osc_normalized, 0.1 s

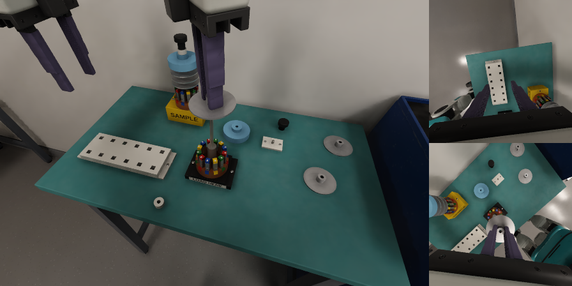R 426 34 263, 1 -5 -100, -88 -47 2, 19. L 524 340 228, 0 0 -100, 98 -19 0, 60. Base. Head 5 49. Camera 148 7 462, 66 5 -75, 8 -100 0

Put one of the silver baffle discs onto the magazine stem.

[0.042, 0.009, -0.047, -0.006, 0.001, 0.000, 1.00, 0.000, 0.000, 0.000, 0.000, 0.000, 0.000, 0.07, 0.000, 0.000, 0.000, 0.000, 0.000]
